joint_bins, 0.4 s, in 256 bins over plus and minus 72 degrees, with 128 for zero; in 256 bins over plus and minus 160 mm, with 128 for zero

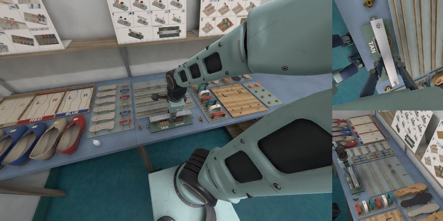R joints -38 -13 -35 142 -14 35 -76, 350 -1 74, 24 0 -97, 97 0 24, 32. Torso joints 206. Base. Camera -5 116 552, 62 -16 -77, -25 -97 0

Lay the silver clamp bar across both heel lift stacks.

128 128 128 128 128 127 128 40 128 128 128 128
